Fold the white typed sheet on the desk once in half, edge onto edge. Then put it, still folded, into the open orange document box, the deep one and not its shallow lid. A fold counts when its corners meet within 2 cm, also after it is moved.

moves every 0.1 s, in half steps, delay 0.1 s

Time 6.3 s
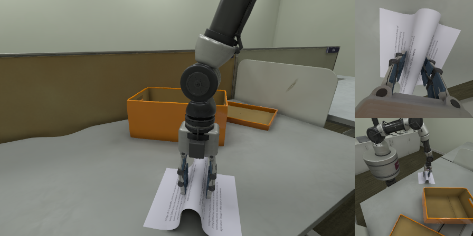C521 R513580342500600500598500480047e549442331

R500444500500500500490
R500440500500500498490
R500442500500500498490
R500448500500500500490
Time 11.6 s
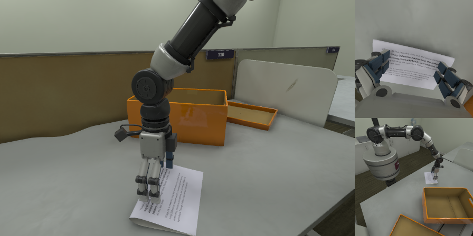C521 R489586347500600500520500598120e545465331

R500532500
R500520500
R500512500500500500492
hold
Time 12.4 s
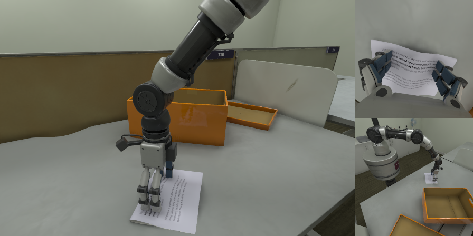C521 R488590348500600500520500598111e545469331

R504500499500500500490
R502502500500500498490
R502500500500500498490
R502500500500500500490
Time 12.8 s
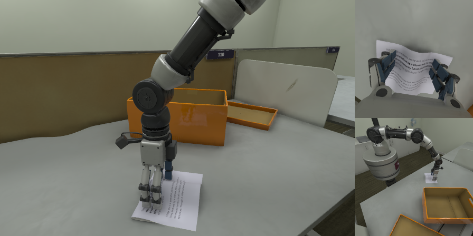C521 R488588348500600500520500598091e545467331

R504500499500500500490
R502498500500500500490
R502496500500500500490
hold
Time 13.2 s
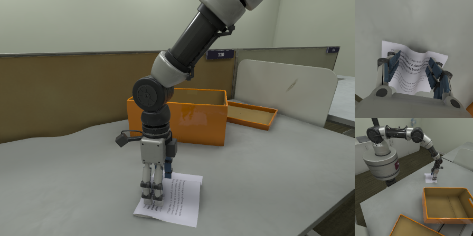C521 R489587348500600500520500598075e545466331

hold
R500500500
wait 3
R500494500500500500494
R500488500500500500490
R500482500500500500490
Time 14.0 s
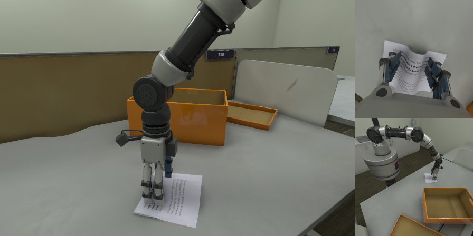C521 R489586348500600500520500598072e546464331

R500478500500500500490
R500468500500500500492
R500458500
R500446500
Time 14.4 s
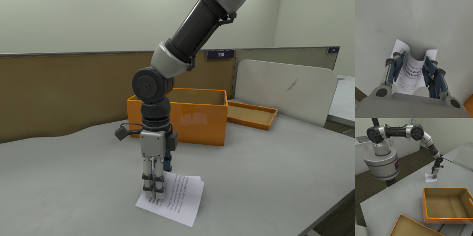C521 R489582348500600500520500598056e546460331

R500436500500498500500
R500424502500490500500
R501418504500482500500
R502410510502472500500
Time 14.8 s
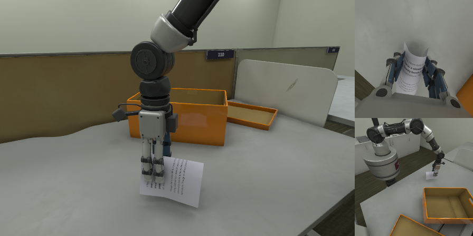C521 R489569348499600500517500599056e547449331

R505408515502466500500
R509408525502464500500
R513412536502464500500
R518420549502464502500
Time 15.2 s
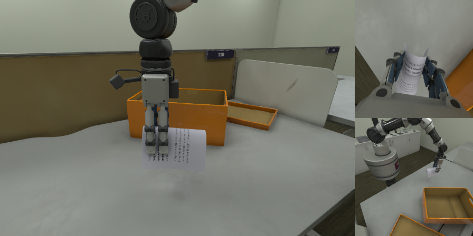C521 R490550351499600501495499600056e552435331

R520430559502464502500
R524440571502464500500
R527448576504464499500
R528458582504462499500
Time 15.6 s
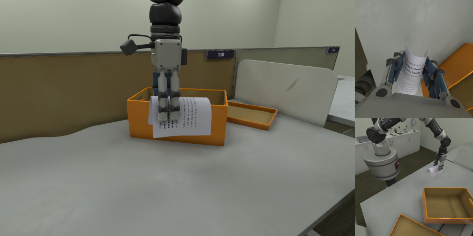C521 R495534364497600502466497594056e560423337

R531466584504462499500
R532476588504464499500
R532480589504464499500
R532484589504464499500
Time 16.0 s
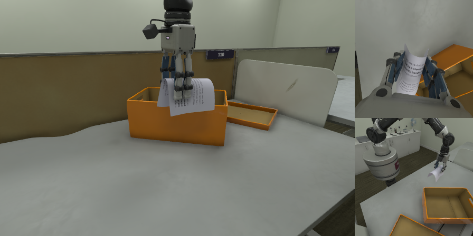C521 R501528380497600504445495584056e565421343

R532488591504464499500
R532494591504464499500
R532498591504462501500
R532500591504462501500
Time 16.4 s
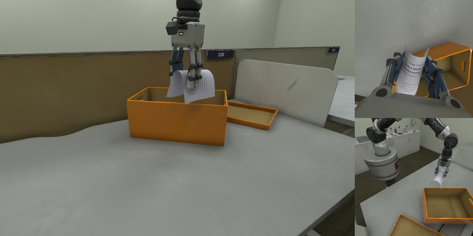C521 R508525398496600505426493567056e569423352

R532500591504464499500
R533502593504464499500
R530504592506464499500
R529506584506466499500
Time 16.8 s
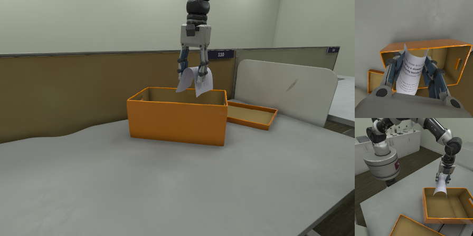C521 R515525417494600506411492545056e573428361

R527504574504470499500
R522502559504476499500
R515502544504484499500
R509502523502490500500
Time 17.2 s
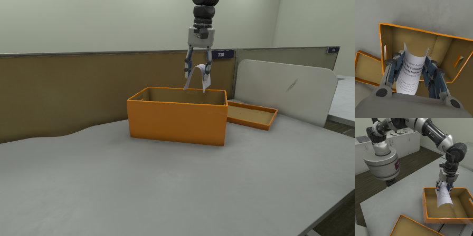C521 R521526433493600507403492524056e576436369

R502502510
R500500502
hold
hold
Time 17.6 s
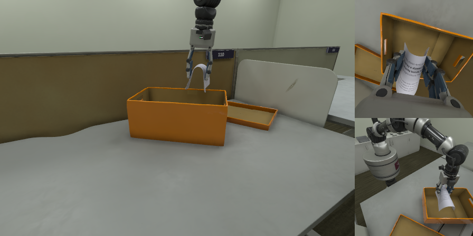C521 R522526436493599508402492520056e577438371

hold
R500520500
R500544498
R500566498
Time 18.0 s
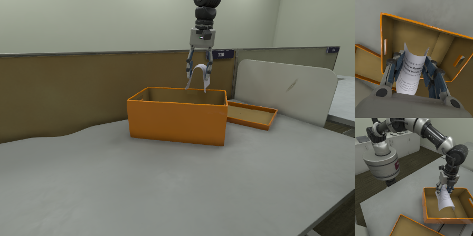C521 R522529436493599508402492520056e576440371

R500574500
R500578500
R500580500
R500580500
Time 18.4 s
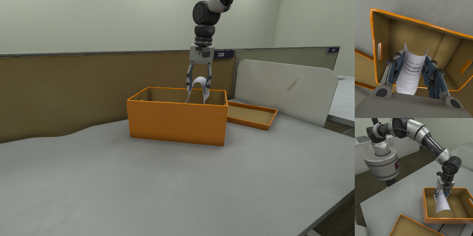C521 R522542435493599508402492520056e575447373

R500578500
R500580500
R498578500
R500568500
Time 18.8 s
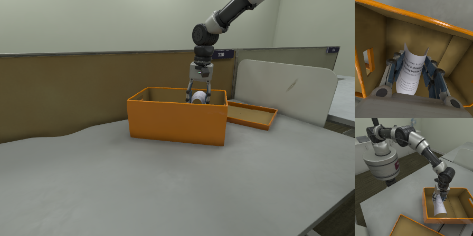C521 R522558436493599508402492520056e574459374

R500554500
R500536502
R500524500
R500512500
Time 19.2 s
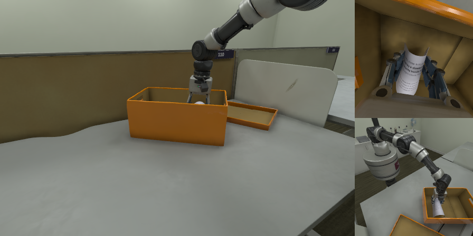C521 R522570435493599508402492520056e573469374

hold
hold
hold
R500510500500500500510
R500522500500500500522
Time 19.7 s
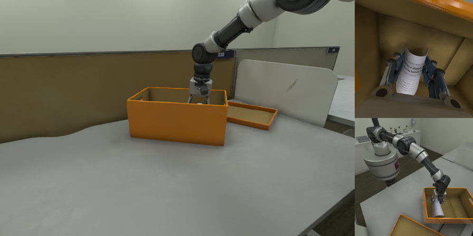C521 R522572435493599508402492520056e573471374

R500530500
R500528500500500500527
R500520500
R500512500500500500520
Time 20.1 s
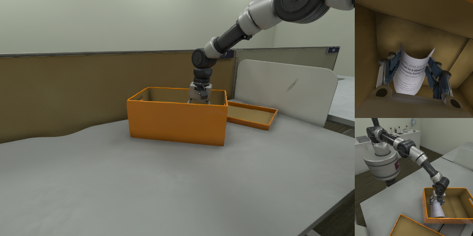C521 R522576435493599508402492520080e574476374

hold
R500502500
hold
hold
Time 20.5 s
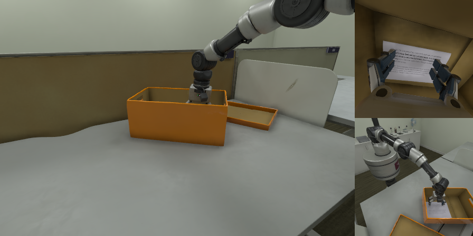C521 R522578436493599508402492520099e574479374

R500492500
R500482500
R500460500
R500442500
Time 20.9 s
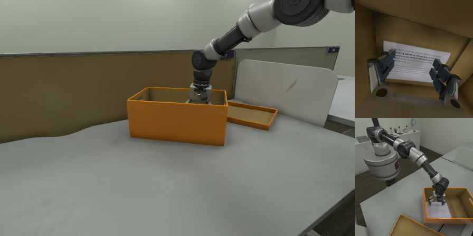C521 R522576435493599508402492520099e574474374

R498422500
R500414500
R500410500
R500410500
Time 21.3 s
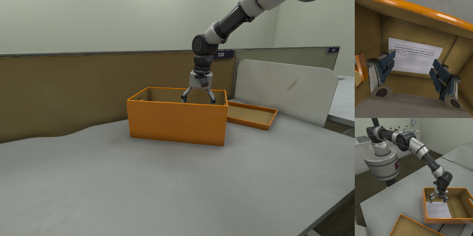C521 R522560436493599508402492520099e574458374

R500412500
R500414500
R500426500
R500442500500500500500
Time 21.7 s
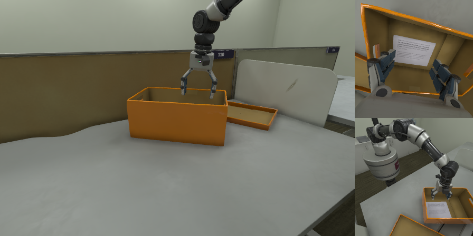C521 R522542436493599508402492520099e575445372

R502470498
R500488500
hold
hold
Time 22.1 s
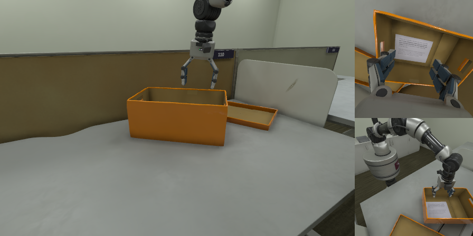C521 R522536435493599508402492520099e576443372

hold
hold
hold
hold
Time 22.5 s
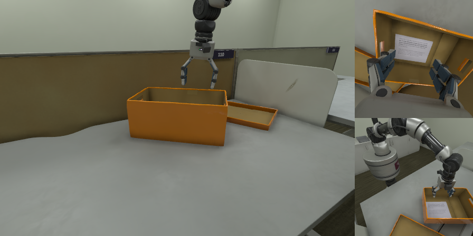C521 R522536436493599508402492520099e576443372

hold
hold
hold
hold
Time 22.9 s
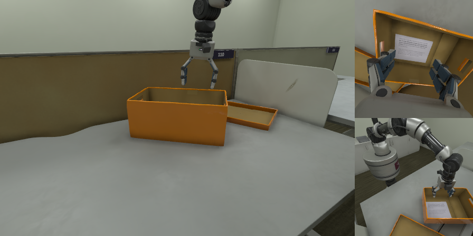C521 R522536436493599508402492520099e576443372

done
